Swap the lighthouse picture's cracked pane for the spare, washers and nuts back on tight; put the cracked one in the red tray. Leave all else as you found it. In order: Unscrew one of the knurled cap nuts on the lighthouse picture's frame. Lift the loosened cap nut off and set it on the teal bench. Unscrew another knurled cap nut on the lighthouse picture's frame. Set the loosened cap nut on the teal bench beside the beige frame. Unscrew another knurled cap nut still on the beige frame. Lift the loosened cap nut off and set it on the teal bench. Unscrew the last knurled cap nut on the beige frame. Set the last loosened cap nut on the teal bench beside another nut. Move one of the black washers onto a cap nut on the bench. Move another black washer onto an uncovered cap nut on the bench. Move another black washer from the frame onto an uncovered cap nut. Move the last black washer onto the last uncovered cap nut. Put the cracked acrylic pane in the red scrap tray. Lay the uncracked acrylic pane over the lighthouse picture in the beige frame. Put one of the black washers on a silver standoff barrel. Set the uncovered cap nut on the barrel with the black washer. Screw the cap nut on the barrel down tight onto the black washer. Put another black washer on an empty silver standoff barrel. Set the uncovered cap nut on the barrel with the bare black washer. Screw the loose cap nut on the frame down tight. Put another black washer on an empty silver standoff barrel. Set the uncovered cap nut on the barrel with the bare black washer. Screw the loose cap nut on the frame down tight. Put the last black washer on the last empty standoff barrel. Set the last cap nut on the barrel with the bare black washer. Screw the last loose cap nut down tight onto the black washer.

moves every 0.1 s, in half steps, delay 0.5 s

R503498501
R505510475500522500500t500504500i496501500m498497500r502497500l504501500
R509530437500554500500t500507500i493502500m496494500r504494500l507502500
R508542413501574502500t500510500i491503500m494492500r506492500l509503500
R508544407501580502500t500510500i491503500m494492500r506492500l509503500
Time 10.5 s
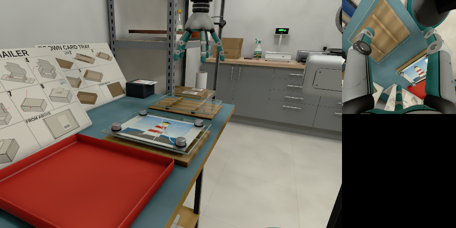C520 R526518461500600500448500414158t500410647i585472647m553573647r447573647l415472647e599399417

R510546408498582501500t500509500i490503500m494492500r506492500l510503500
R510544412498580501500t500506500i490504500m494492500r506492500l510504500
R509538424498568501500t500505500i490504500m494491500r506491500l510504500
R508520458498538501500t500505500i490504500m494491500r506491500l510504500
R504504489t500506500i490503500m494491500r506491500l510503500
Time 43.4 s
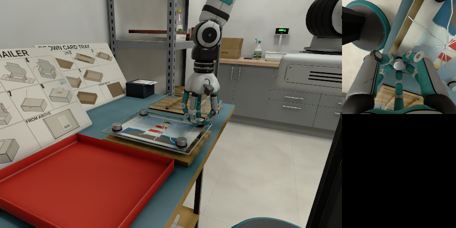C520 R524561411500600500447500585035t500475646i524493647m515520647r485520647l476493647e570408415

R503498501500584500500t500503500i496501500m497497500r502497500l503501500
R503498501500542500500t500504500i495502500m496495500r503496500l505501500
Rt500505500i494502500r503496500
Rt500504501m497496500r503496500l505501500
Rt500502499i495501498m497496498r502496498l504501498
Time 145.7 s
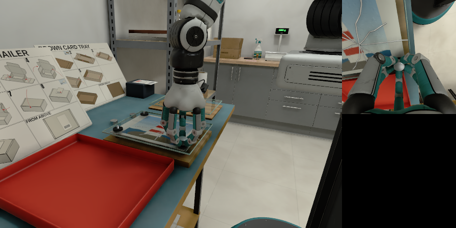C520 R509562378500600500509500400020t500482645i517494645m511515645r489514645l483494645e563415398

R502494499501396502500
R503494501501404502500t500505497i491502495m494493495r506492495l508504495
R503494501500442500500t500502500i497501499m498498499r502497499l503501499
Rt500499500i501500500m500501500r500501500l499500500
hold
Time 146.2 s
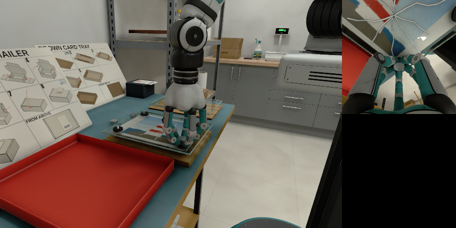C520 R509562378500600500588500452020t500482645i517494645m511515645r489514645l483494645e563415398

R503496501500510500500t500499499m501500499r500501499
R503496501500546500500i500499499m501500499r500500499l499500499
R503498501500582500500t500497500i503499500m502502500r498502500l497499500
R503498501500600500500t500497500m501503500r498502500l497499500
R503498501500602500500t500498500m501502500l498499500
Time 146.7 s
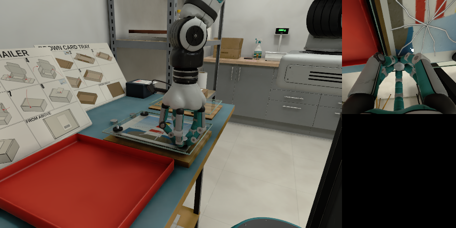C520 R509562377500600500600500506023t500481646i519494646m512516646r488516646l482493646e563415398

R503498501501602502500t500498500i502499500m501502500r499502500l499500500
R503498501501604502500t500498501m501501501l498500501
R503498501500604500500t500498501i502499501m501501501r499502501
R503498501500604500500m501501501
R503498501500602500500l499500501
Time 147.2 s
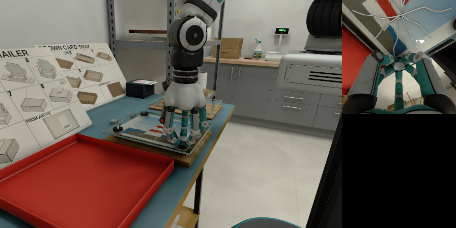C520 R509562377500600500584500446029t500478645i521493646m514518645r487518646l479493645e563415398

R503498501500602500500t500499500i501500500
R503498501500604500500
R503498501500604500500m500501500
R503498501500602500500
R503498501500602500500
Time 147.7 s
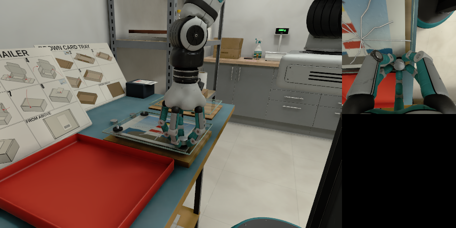C520 R509562377500600500502500400034t500475646i523492647m515520646r486520647l477493646e563415398

R503498501500604500500
R503498501501604502500
R503498501501602502500
R502498499498602501500
R503498501498604501500
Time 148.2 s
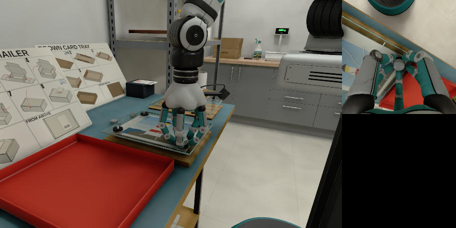C520 R509562378501600500419501442035t500475646i524492646m515521646r486520647l476492647e563415398

R503498501500604500500
R503498501500602500500
R503498501500602500500
R503498501500604500500
R500498500500604500500
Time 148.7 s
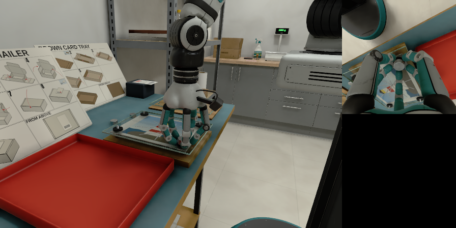C520 R509562377500600500406500535035t500475646i524492646m515521646r486520647l476492647e563415398

R500498500500602500500
R503498501501602502500
R503498501501604502500
R503496501500604500500
R503498501500582500500t500502500i497501500m499498500r502497500l504501500
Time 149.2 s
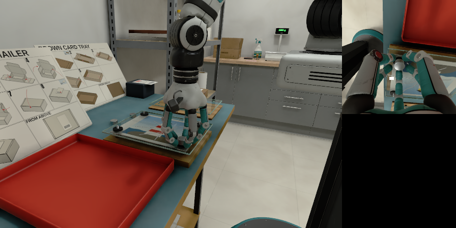C520 R509562377501600500477500597035t500475646i524492646m515521646r486520647l476492647e563415398

R503498501500540500500t500504500i496501500m497496500r503496500l505502500
R503498501i496501500r503496500l505502500
Rt500504501i495502500m497496500r503496500l504501500
Rt500504501m498497500
Rt500502499i496501498m498497498r503496498l505501498
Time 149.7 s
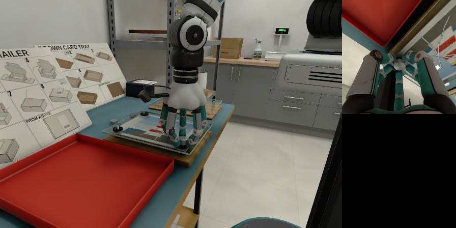C520 R509562377500600500567500574035t500475646i524492646m515521646r486520647l476492647e563415398

Rt500505496i492503495m495493495r506492494l510503494
R503498501500480500500t500507495i489504493m493490493r507489492l513504492
R502496499500440500500i488504493m492490493r508489492l514505492
R500496500498408501500t500507496i487504493
R500494500498398501500m492490493
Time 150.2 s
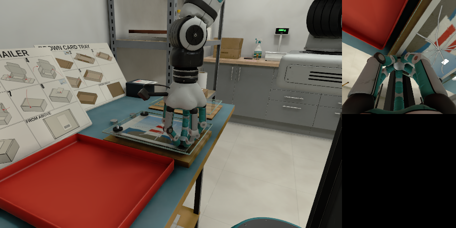C520 R509562377501600500574500567024t500480647i519494647m512516647r489516647l481494647e563415398

R503494501501396502500i488503493
R503494501501396502500l513506492
R503494501500396500500m493490494
R503494501499396498500
R503494501500398500500
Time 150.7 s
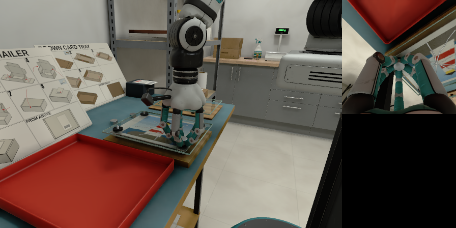C520 R509562377501600500533500594020t500481645i518495645m511515645r490514646l483494646e563415398

R504494500498398501500
R504494500500396500500
R503494501500396500500
R503494501500396500500
R503494501500396500500
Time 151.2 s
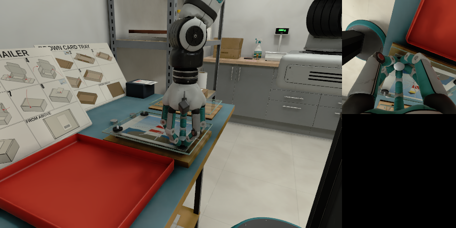C520 R509562378501600500439500580020t500481645i518494645m511515645r490514646l483494646e563415398

R503494501500396500500
R503494501500396500500
R503494501500396500500
R503494501500396500500
R503494501500398500500
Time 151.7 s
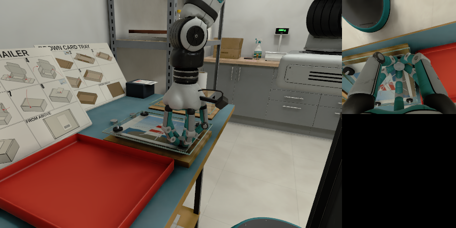C520 R509562378500600500400500494021t500481645i518494645m511515645r490514646l483494646e563415398

R503494501500398500500
R503494501500396500500
R503494501500396500500t500506497i487503493m493489493l513507492
R503494501500396500500
R501494502500396500500
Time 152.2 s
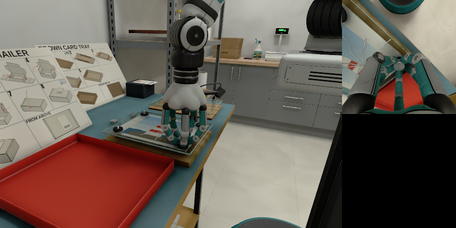C520 R509562377500600500450500414020t500481645i518494645m511515645r490514646l484494646e563415398

R501494502501396502500
R501494502501396502500
R503494501500396500500
R503494501500396500500
R501494502500400500500t500505497i489503494m493491494r506491494l511505493
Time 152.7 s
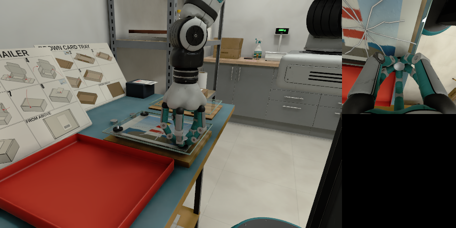C520 R509562377500600500544500410021t500482645i518494645m512515645r490514646l483495646e563415398

R501494502500432500500t500502499i495501498m497496498r503496498l505502498
Rt500499500i501500500m501500500r500501500l500500501
Rm501500500l499500500
R501496502498506501500t500499500m501500500r500500499
R503498501500538500500t500499500i501499500m500500499r500500499l500500499
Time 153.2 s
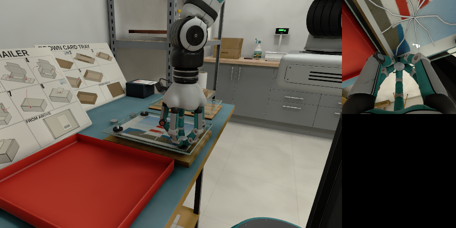C520 R509562377500600500599500486021t500481645i517494645m512515645r490514646l483495646e563415398

R503498501500578500500t500498500i502499500m501502499r499501499l498499499
R503498501501598502500t500498500r499501499l498499499
R503498501500602500500m501502500
R503498501500604500500i501500500
R503498501500604500500t500499500i502500500r498502501l497499501
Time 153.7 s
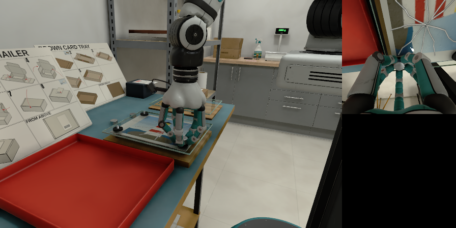C520 R509562378500600499600500501025t500480645i519494646m513516646r489517646l481494646e563415399

R503498501500604500500t500498501m501502501
R503498501500604500500t500498501i502499501r498502501l497499501
R503498501500604500500t500498501i502499501m501502501
R503498501500604500500
R503498501500604500500i501500500r499501500
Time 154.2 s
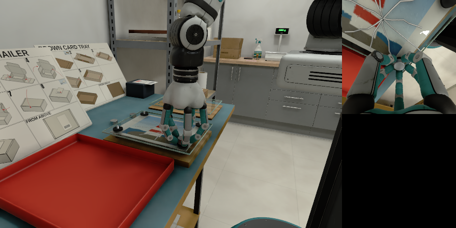C520 R509562378500600500561500421029t500478645i521493646m514518645r488518645l479493645e563415398

R503498501500604500500
R503498501500604500500t500499500
R503498501500602500500
R503498501500602500500
R503498501500604500500
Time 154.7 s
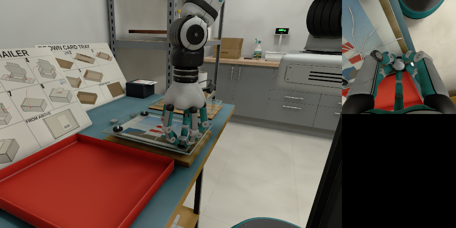C520 R509561378500600500468500405033t500475646i524492647m515520646r486520646l476492646e563415398

R502498499500604500500
R502498499500604500500
R503498501500604500500
R503498501501604502500
R503498501501604502500
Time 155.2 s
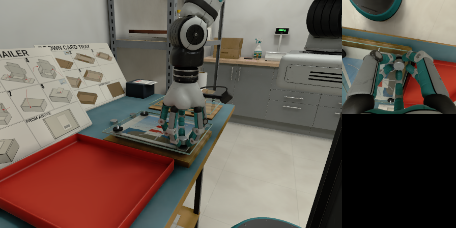C520 R509562378500600500403500474035t500474646i524492646m515520646r485520646l476492646e563415398

R503498501498604501500
R503498501498604501500
R503498501500604500500
R502498499500602500500
R500498500500602500500
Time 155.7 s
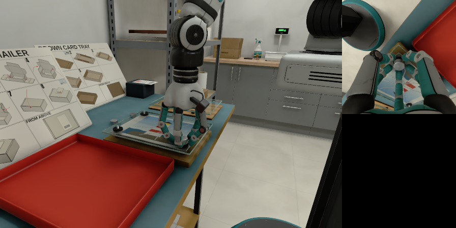C520 R509562377500600501425500567035t500474646i524492646m515520646r485520646l476492646e563415398

R501498502500584500500t500503500i497501500m498498500r501498500l503501500
R503498501500542500500t500504500i496502500m497497500r502497500l504501500
Rt500504500i496502500l505501500
Rt500504500i495502500m497497500r503497500l505501500
Rt500504500m498497500r503497500
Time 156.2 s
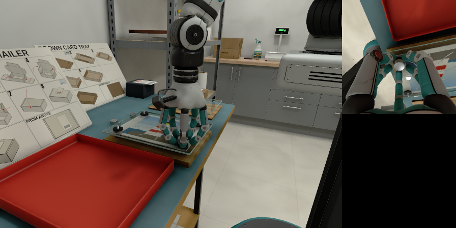C520 R509562377500600500514500599035t500474646i524492646m515520646r485520646l476492646e563415398

Rt500501499i498500499m499498499r501499499l502501499
Rt500503498i494502497m497495497r503495497l506502497
R503498501501480502500t500506496i490503494m494491494r506492494l510504494
R503496501501438502500i489503494r506492495l510504494
R503496501500408500500t500503499i493502496m496494497r504495497l507503496
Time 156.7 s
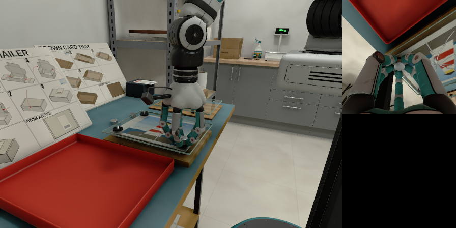C520 R509562377501600500541500591026t500480646i519494647m512517647r488517646l481494647e563415398

R503496501500398500500t500503499i492502496m496493496r505495497l507504496
R503494501500396500500t500504498i491502495m495492495r506494496l508504495
R503494501500396500500t500505497i490503494r507493495l510505494
R503496501500396500500
R503496501500396500500i490503495
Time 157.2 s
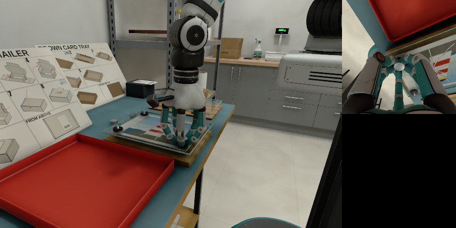C520 R509562377500600500511500599022t500482645i518495646m511516646r488515645l483494646e563415398

R501494502500396500500m495492495
R501494502500396500500l509505495
R503494501500396500500r507494496
R503494501500396500500
R503494501500396500500
